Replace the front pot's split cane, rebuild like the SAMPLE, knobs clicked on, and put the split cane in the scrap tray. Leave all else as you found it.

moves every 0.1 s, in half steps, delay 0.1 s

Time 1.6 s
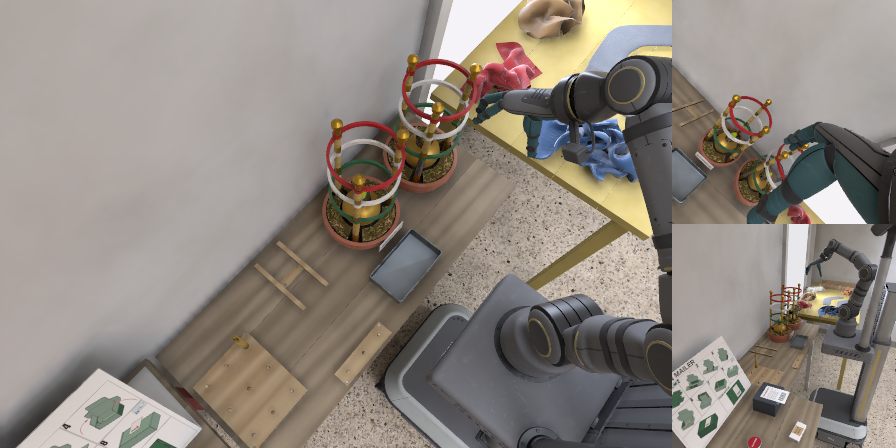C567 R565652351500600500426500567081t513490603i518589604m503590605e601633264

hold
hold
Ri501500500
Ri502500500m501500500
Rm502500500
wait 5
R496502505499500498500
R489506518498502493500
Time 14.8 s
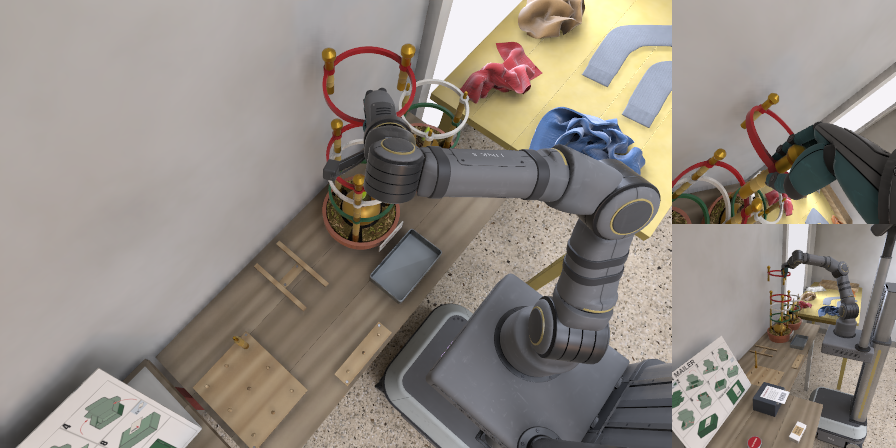C567 R512653355500593536500464593011t513525604i521549605m506550605e590639315

R419518397500466500500e462500487
R421530400500464500500e463502491
R424544403500464500500e466504496
R427556408499462502500e468508501
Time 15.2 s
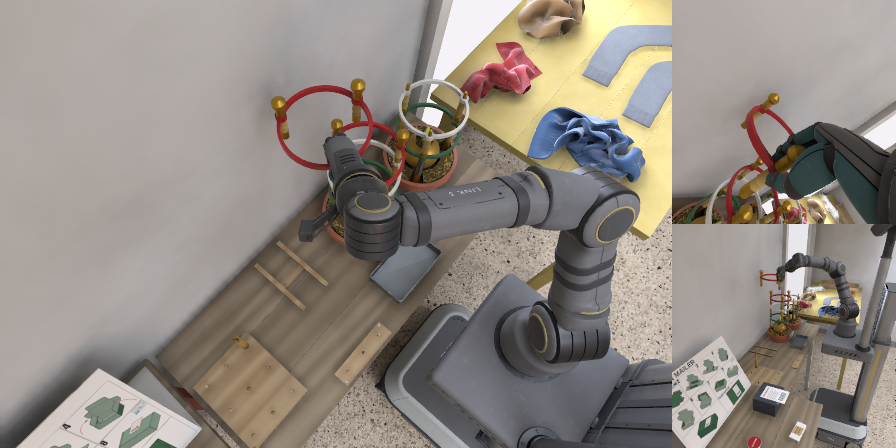C567 R497655337493593535481464591011t513525604i521549605m506550605e583639313

R433570414499462502500e471512506
R438580419499462502500e472514509
R443594429500464500500e473516513
R449604437500466500500e472520517
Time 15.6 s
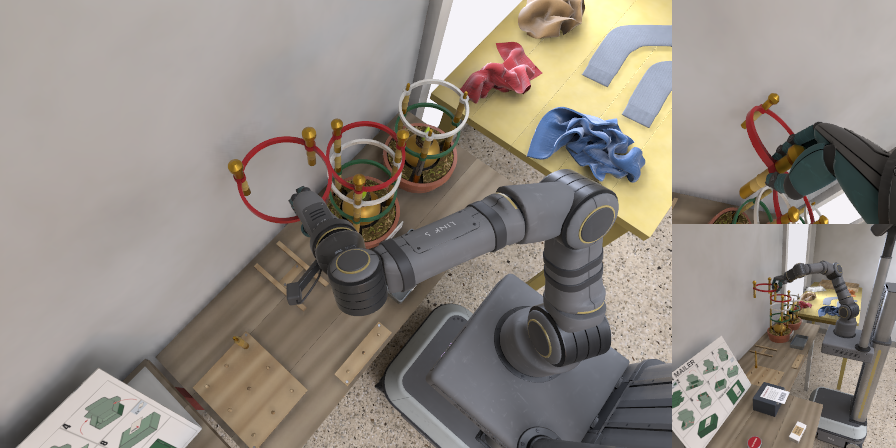C567 R485667321485593533461464585011t513525604i521549605m506550605e577640313

R459616448500468500500e472524519
R465622456499470502500e471526521
R473628465499474502500e469530522
R477630470499476502500
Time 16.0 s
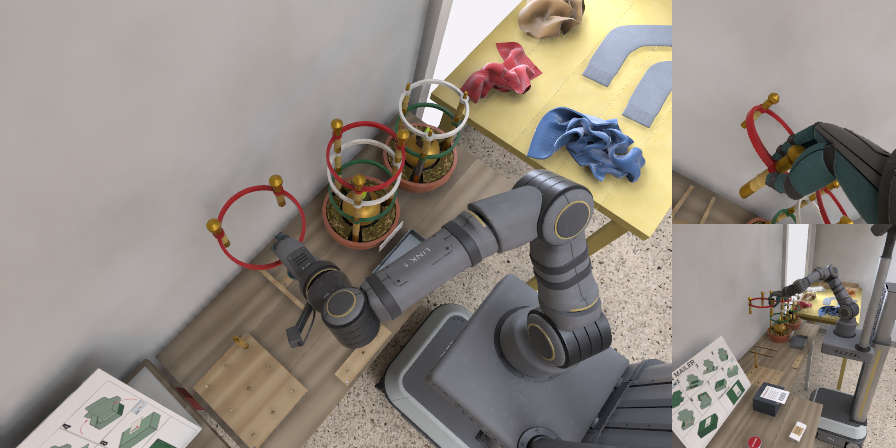C567 R477686310480593530445464575012t513525604i521549605m506550605e572644316

R481634478500480500500
R484634483500482500500e457542519
R487636486498486499500e453550520
R491636489498488501500e451558519
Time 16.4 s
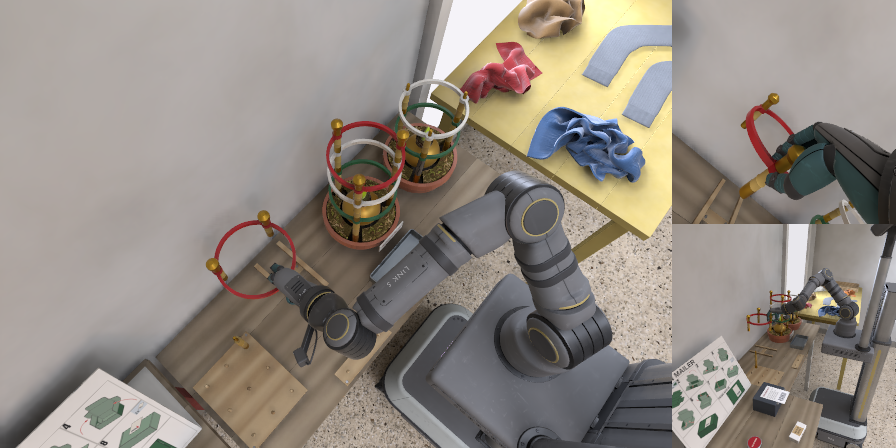C567 R472710306476593527436464567012t513525604i521549605m506550605e565650319

R494636492499490502500e450562515
R497634495499492502500t502520493m499493497e450566513
R499626498
R499614498500496500500
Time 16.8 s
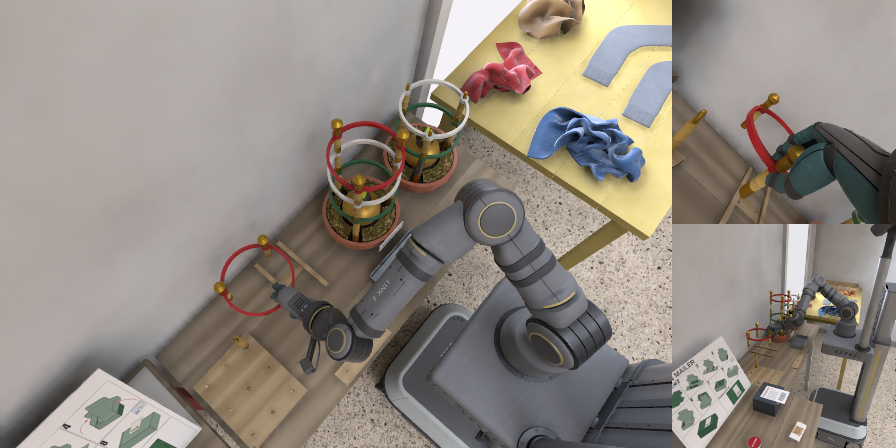C567 R471734304474593525431464563011t513525604i521549605m506550605e556661321

R501598498
R502580501
R502550501
hold
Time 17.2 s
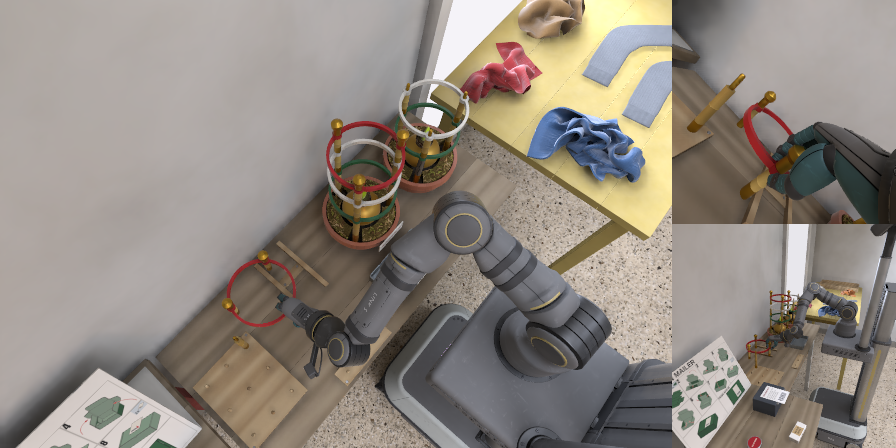C567 R471753303474594524430465562011t511526604i521549605m505550605e549671321

hold
hold
R501496502499500502500
hold
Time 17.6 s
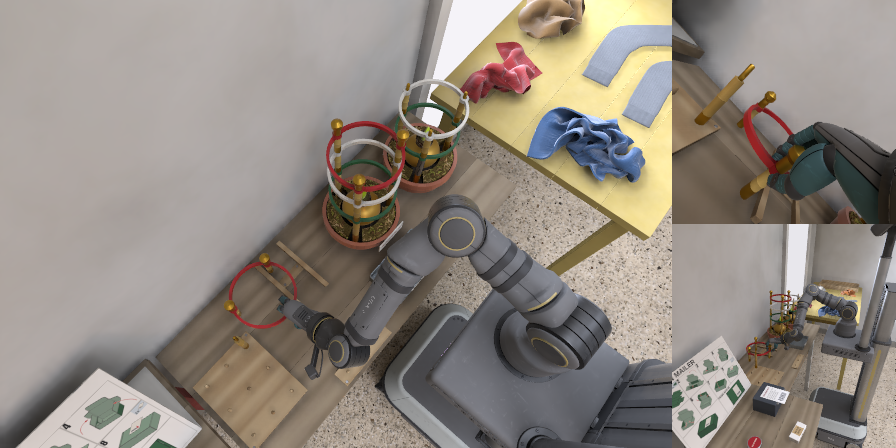C567 R471756303474594524430465562011t511526604i521549605m505550605e547673321

R501500502499504502500t505520493i497487494
R499504502499512502500
R498506501502520501500
R498508501502524501500
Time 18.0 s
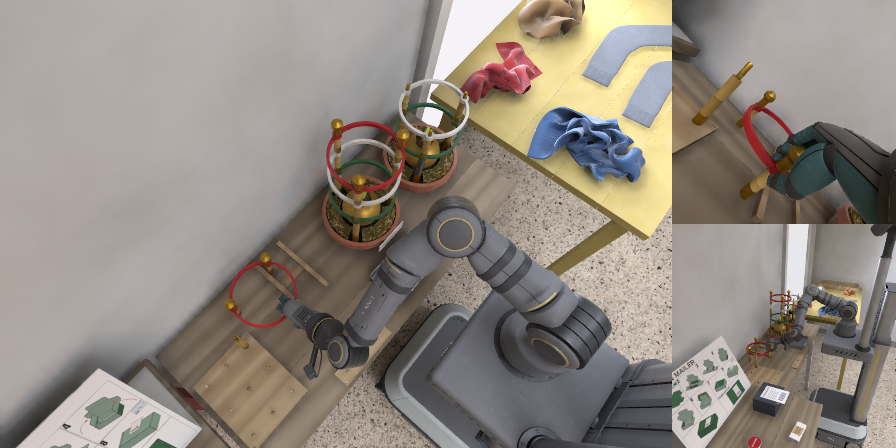C567 R470756303474594525433465565011t512526604i521548605m505550605e547674321

R499510502502520501500
R500514500
R502512501
hold
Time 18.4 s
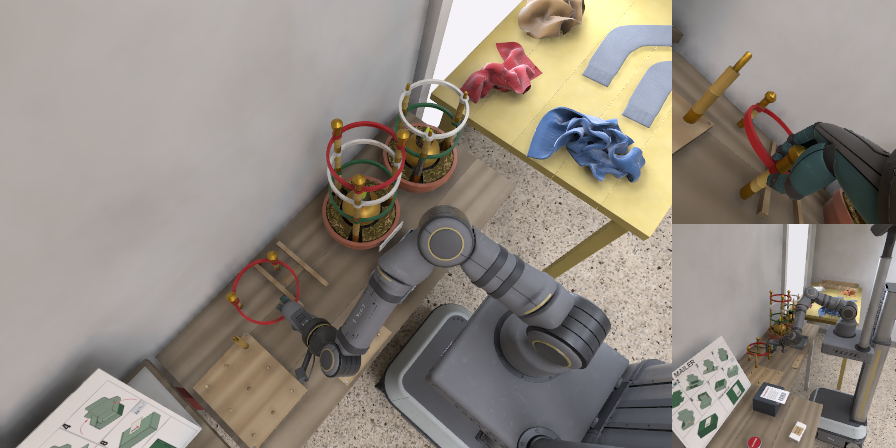C567 R470759303477593528440464572011t512525604i521548605m505550605e544677318

hold
hold
hold
hold
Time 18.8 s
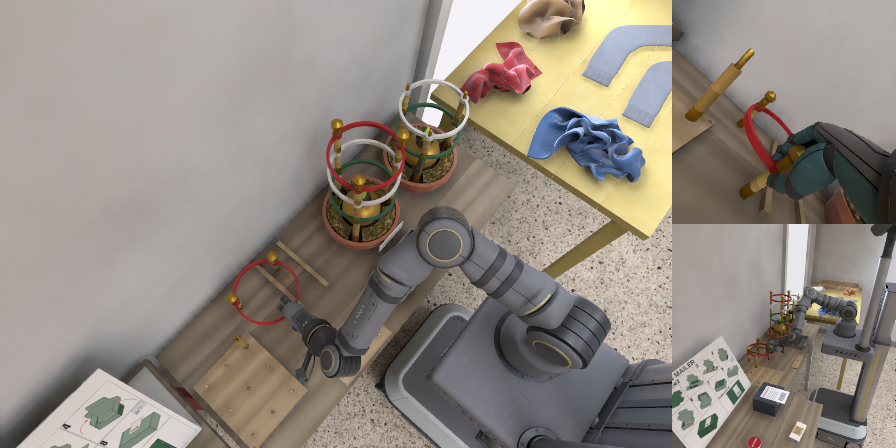C567 R470759303477593528440464572011t512526604i521548605m505550605e543678318

R501498502t506520493
hold
hold
hold
hold
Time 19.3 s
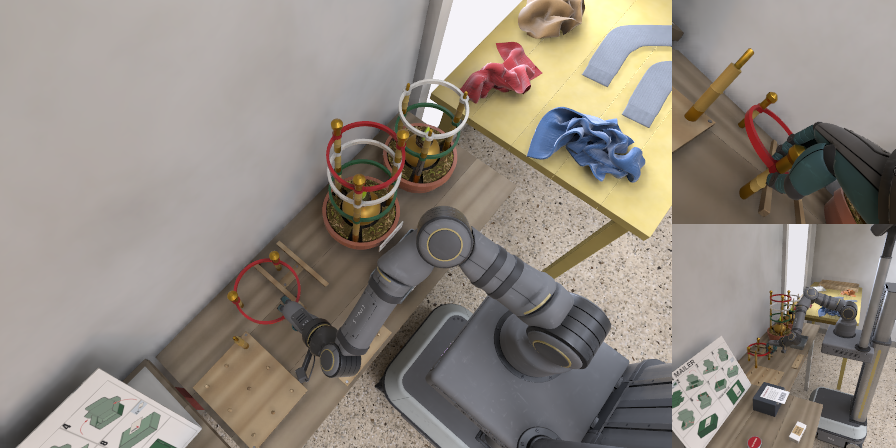C567 R470759304477593528440464572011t513525604i521548605m505550605e543678318

hold
Rt502510497i498493497m500496498
Rt499500500i500499500m500499500
Rt500499500i500501500m500501500
Rt500499500i500502500m500502500
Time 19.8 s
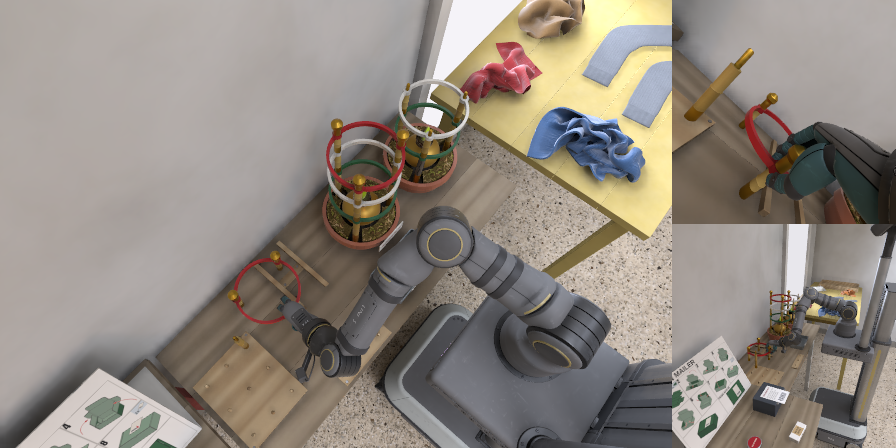C567 R470759304477593528440464572013t513524604i521549605m505550605e543678318

Rt501499500i500502500m500503500
Rt501498500i500503500m500503500
R499498502498500499500t501492500i501511500m500510500
Rt500491500i499513500m500511500
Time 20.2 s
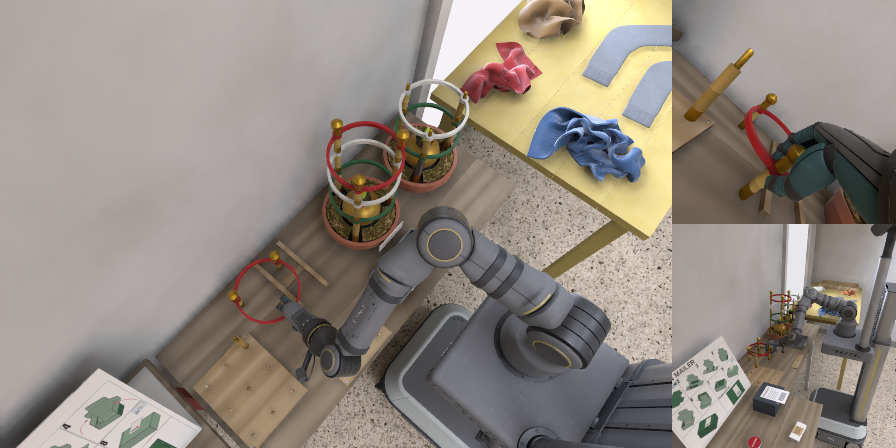C567 R470759304477593528440464572018t513522604i521552605m505553605e543678318

Rt500494500i499510500
Rm500504500
hold
R502500501
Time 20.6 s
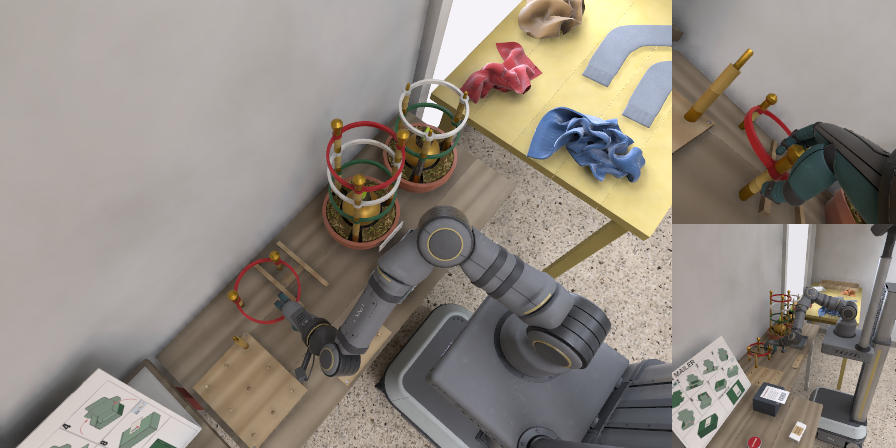C567 R470759304478594527440465572036t513515604i521564605m505564605e544678318

R502490501
R502476501e508490507
R501450504e516476509
R502428507501498502500e526460512
R504406514501496502500e536442511
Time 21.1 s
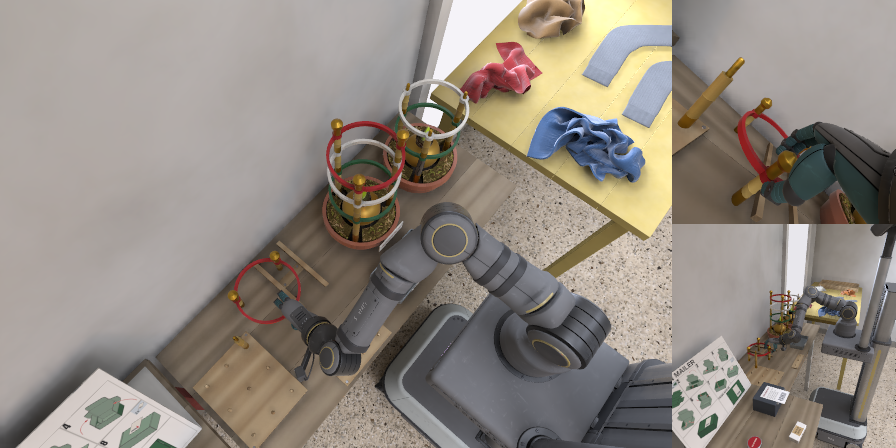C567 R470754304477594527440465572036t513515604i520564605m505563605e545676319

R508388521503494503500e552428513
R510378530505492506500t500505500i499495500m500495500e566422515
R514374539504488507500e579420515
R516374546506486508500t500502500i500498500m500498500e590424514
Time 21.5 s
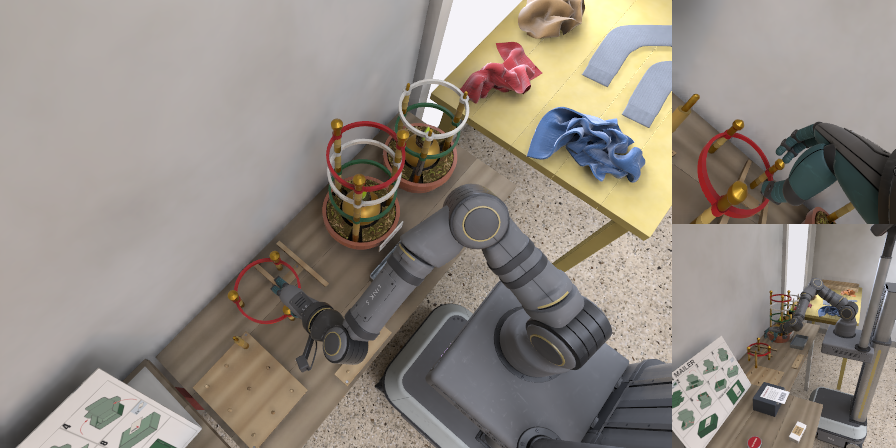C567 R471735308474592528438462569033t513517604i520562605m505561605e553665321

R520376554506486508500t500506499i500498500m500497499
R523378557506486508500t500501500m500499500
R526382562505486510500t500505499i500497499m500497499
R531386565505484510500t501512497i499493498m500493498e613454499
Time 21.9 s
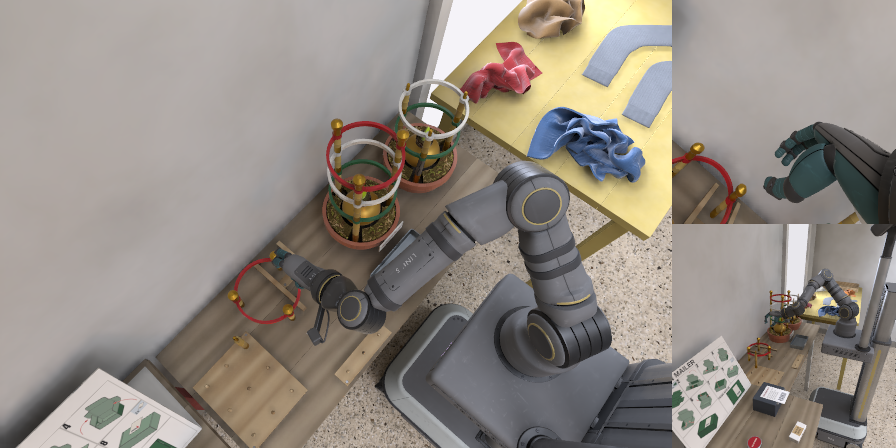C567 R474713317467590528435456562025t513521604i520559605m505558605e570651323

R536390571505486510500t500499500i500500501m500501500e612470501
R541394574505486510500i500502501m500502501
R546396578505488510500t499493502
R552402580504490509500
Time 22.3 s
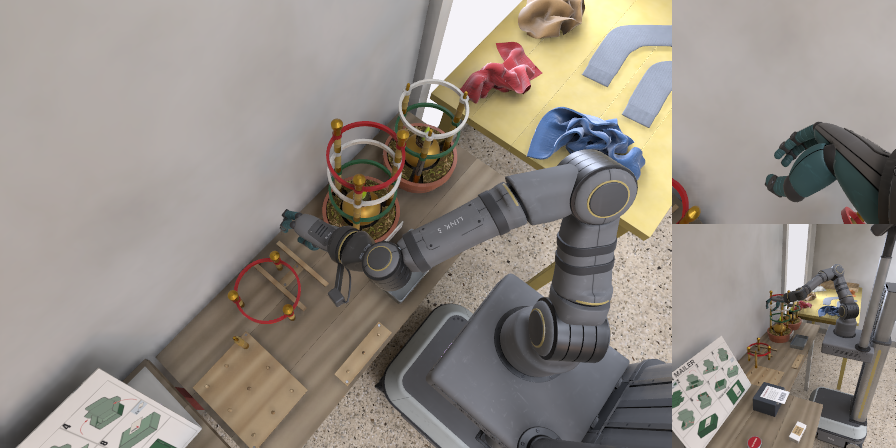C567 R480694329459587528432451554023t513522604i520558605m505558605e589645324

R560406582504492509500
R567414584502494507500
R575422586503496505500
R581434586
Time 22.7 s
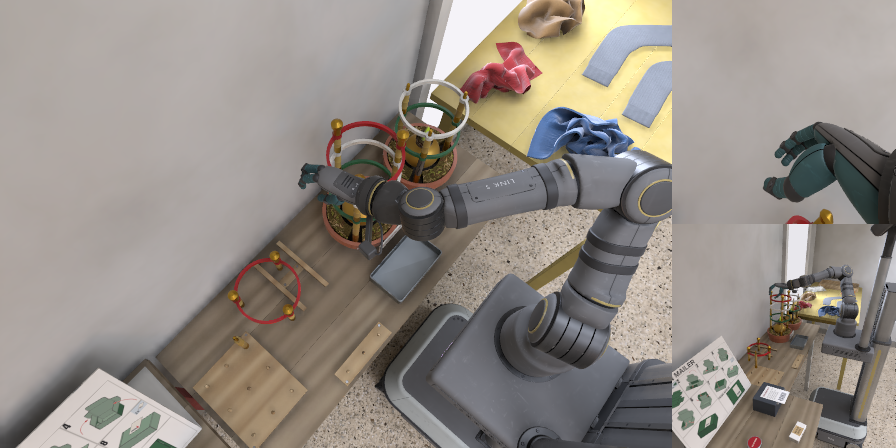C567 R490677343453584527432446550026t513520605i520559605m505558605e608647324

R588446586499500502500
R594458584498504499500
R601472583
R605486583497506495500
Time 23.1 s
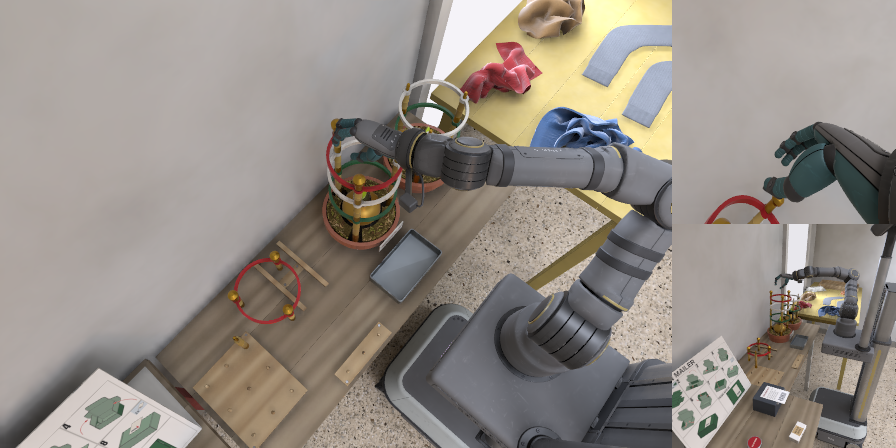C567 R506668358453584527433446550026t513520605i520559605m505558605e623653324

R608502581498506493500e563558498
R607516577496508491500e557558496
R607532571495508490500
R606542566493508488500
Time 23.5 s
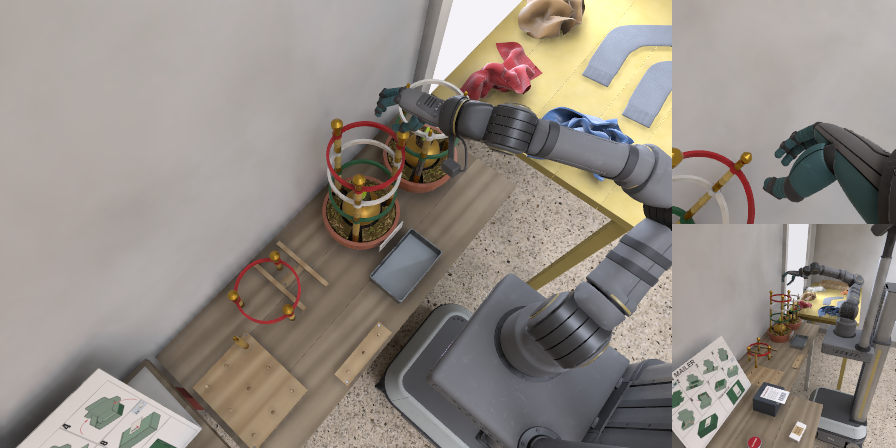C567 R525669372457586527433449554026t513520605i520559605m505558605e634663323

R604554564493506488500
R602562559494506486500
R598570556493506488500
R597574553492506485500e531552486
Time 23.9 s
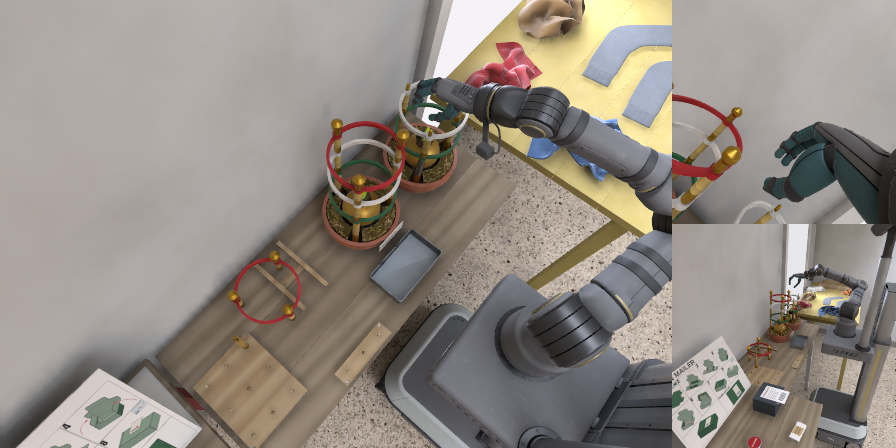C567 R543678383464590526431456558026t513520605i520559605m505558605e643672321

R594580550492506485500
R585578545492504485500
R574576538493504488500
R560564530495504490500
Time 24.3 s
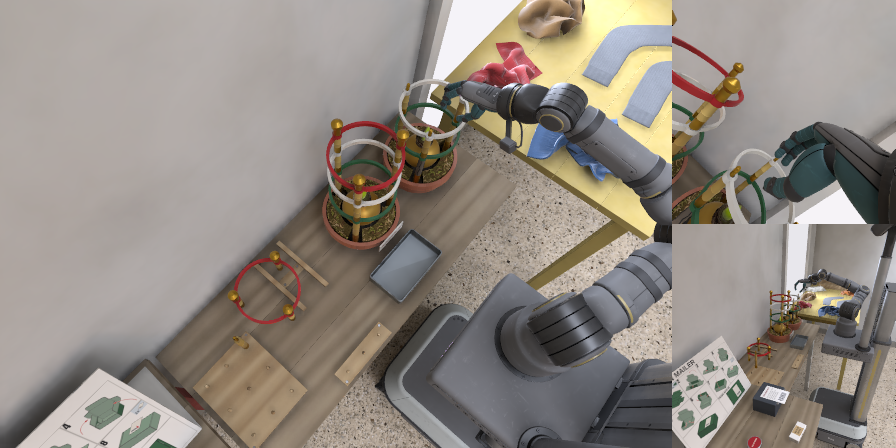C567 R560692391472593522430464562026t513520605i520559605m505558605e648681318

R542552521496502493500
R525534514497502495500
R510518507
R503506503
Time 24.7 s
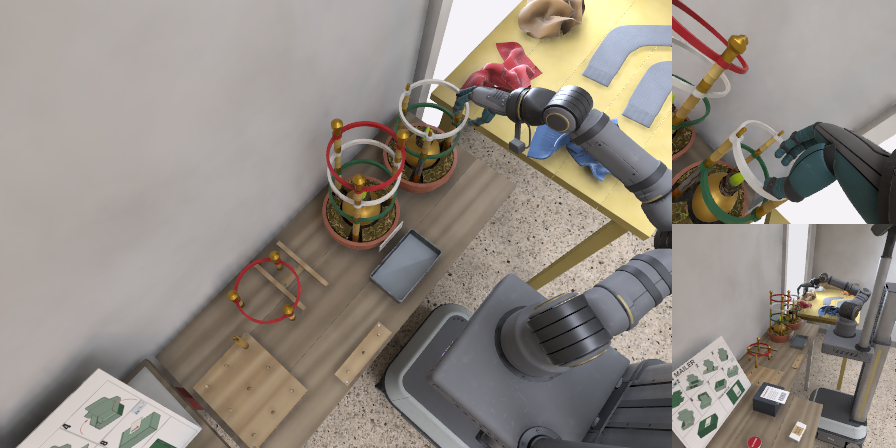C567 R567701395476595521429469563026t513520605i520559605m505558605e651685316

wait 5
R496500501
hold
hold
hold
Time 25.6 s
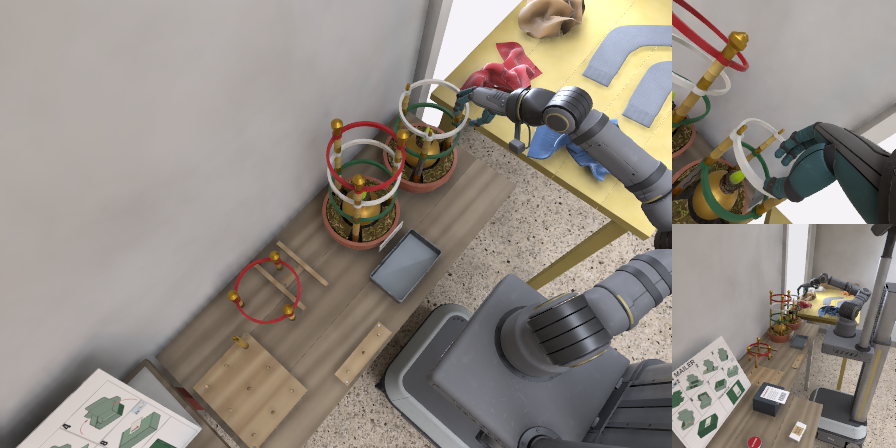C567 R567701395477595521429469564026t513520605i520559605m505558605e651685316

R498524499
R496544499501498498500t500503500i500497500m500497500e505520497
R496552499t500505499i500498499m500498499e505522497
R498540499t501509498i500496499m500496499e505522497
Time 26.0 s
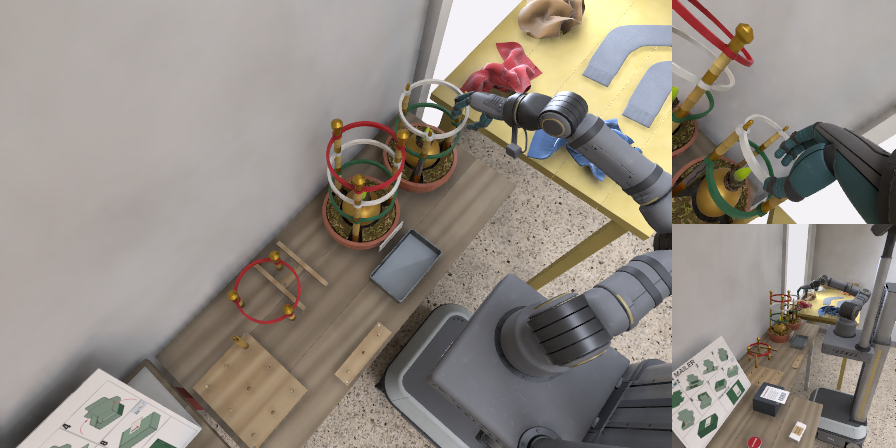C567 R567706395477595521429469563024t513521605i520558605m505557605e651686316

R500524500t500501500i500499500m500499500
Rt500503499i500498500m500498500
Rt500505499i500497500m500497499
Rt500500501i500497500m500498500
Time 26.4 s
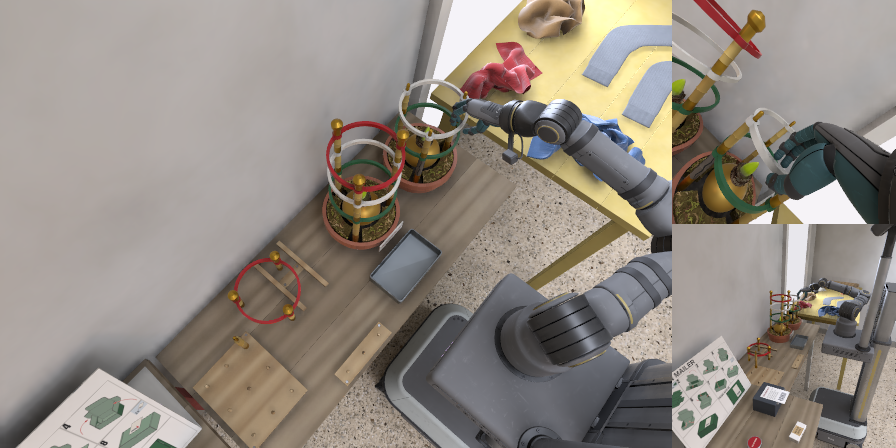C567 R567710395477595521429469563017t513526604i520555605m505555605e651689316

Rt500501501i500497500m500496500
Rt499500501i500497500m500497501
Rt500503500i500496500m500496500
Rt500504500m500496500
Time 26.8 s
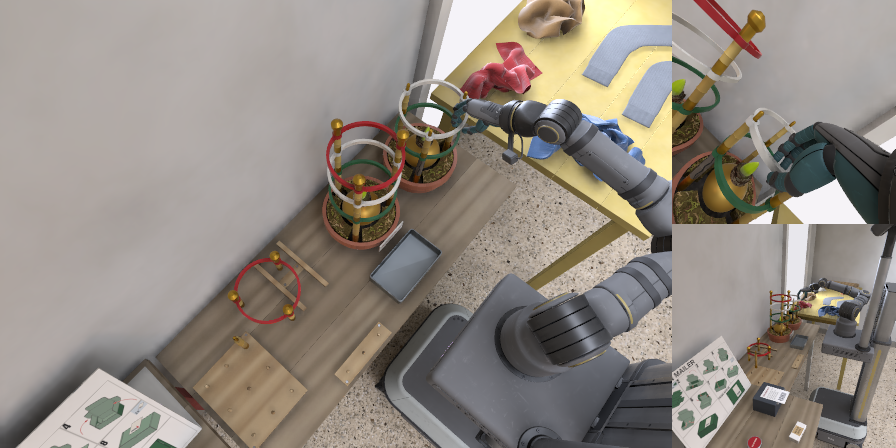C567 R567710395477595521429469563011t513528604i520552605m505551605e651689316

Rt500504500i500496500m500496500
Rt500504500i500496500m500496500
Rt500499500i500496500m500501500
R498500501t500502499i500500499m500499499
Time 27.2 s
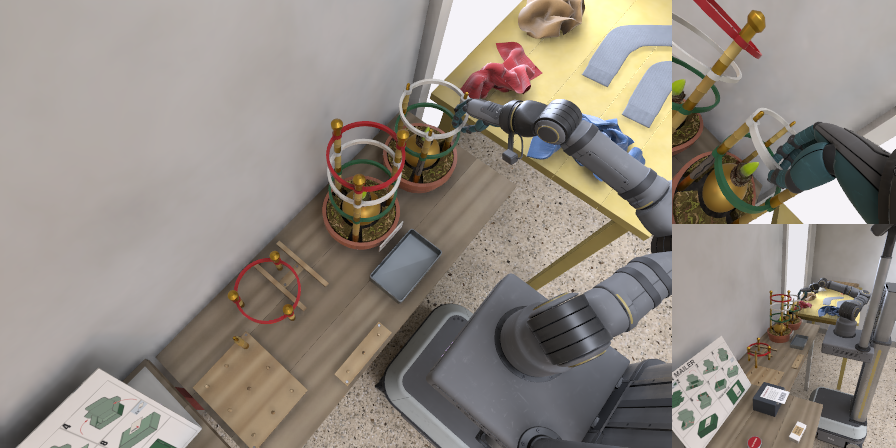C567 R567710395477595521429469563005t513530605i520548605m505548605e651689316

Rt500507498i499499499m500498499
Rt501512496i499498499m500495498
Ri499496499
Rm500495498
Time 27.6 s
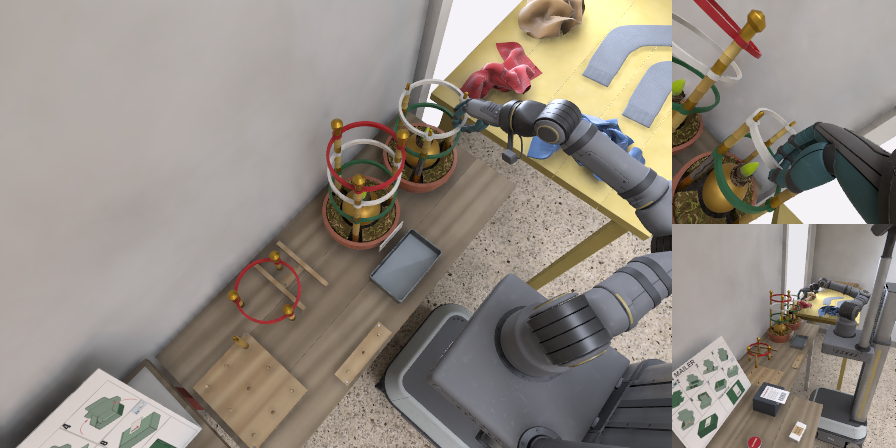C567 R567710395477595521429469563004t513532604i520548605m505548605e651689316

Ri499495498m500494497
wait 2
R500482500
R500460500
R498432499
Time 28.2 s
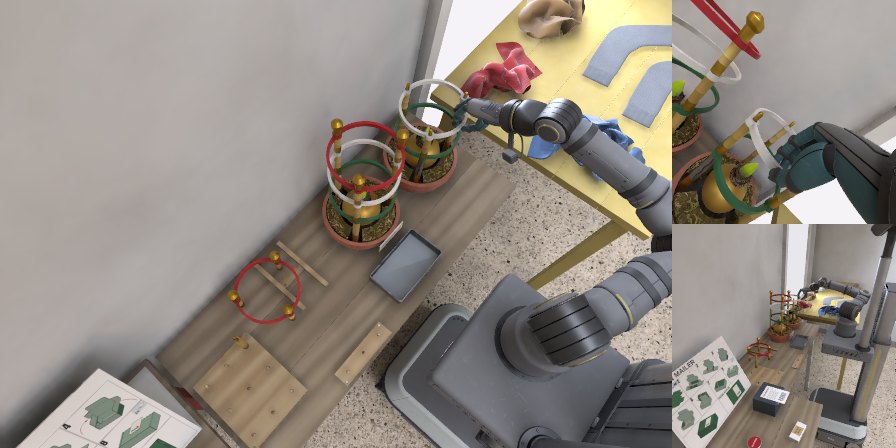C567 R567708395477595521429469563003t513532604i519548605m506548605e651689316

R496410499
R490390491500498500500e484460512
R483378478500494500500e482458513
R472378461500488500500
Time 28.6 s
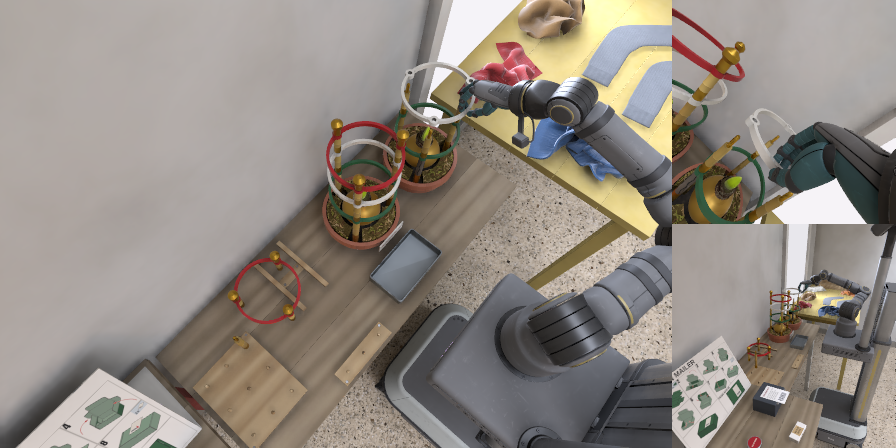C567 R566692394477595520428469563003t513532604i519548605m506548605e650682317

R459386442500482500500
R446402426500478500500
R437416415500474500500
R432432405499470502500e479478515
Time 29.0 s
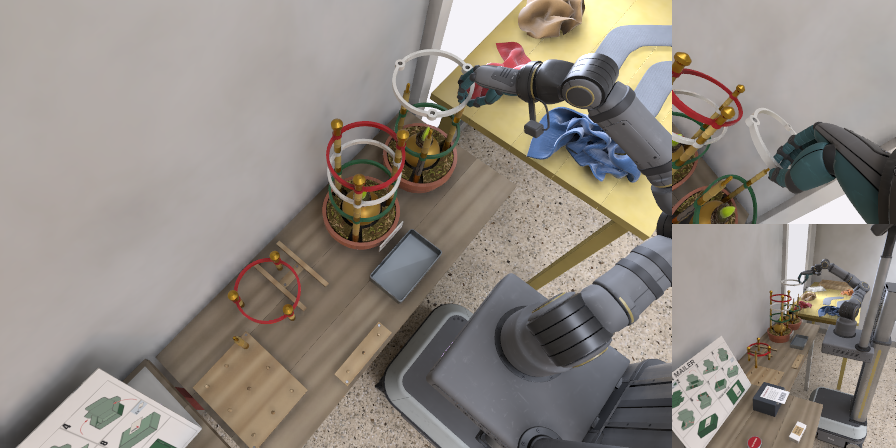C567 R559673383475595518422469555003t513532604i519548605m506548605e646675319

R427446400499468502500e478484519
R424464397499466502500e478488519
R422478394500466500500e478488519
R421494394500464500500e477494522
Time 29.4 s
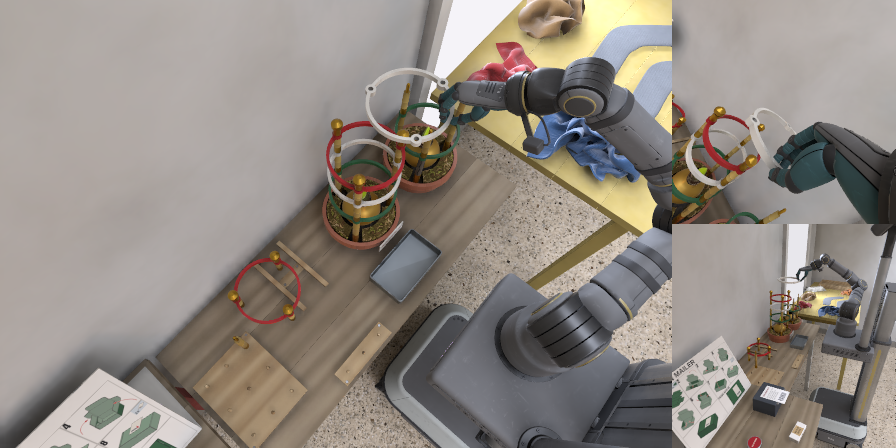C567 R547664365472595513413469539003t513532604i519548605m506548605e642671321

R421506394498464499500e474496526
R420518396498464501500e471498527
R419528397498464501500e469498528
R421540400499464502500e466500532
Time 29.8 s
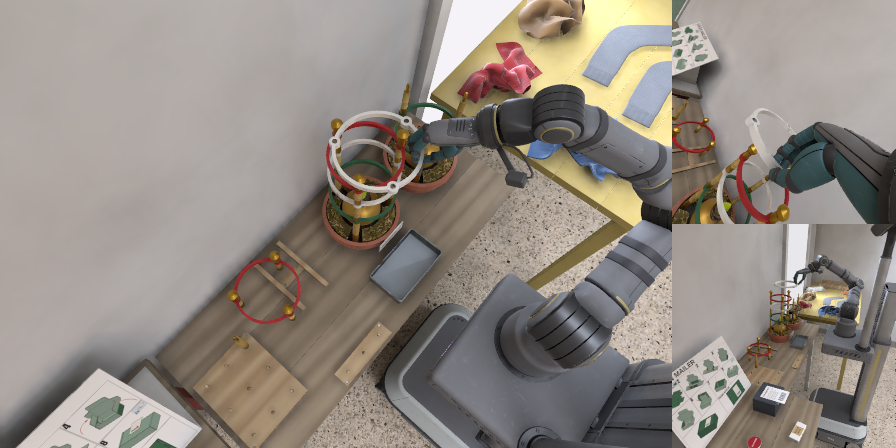C567 R533665346470595507407469519003t513532604i519548605m506548605e638669325

R420548402500466500500e463502535
R423558407500466500500e458502536
R424564409499466502500
R426570412499466502500
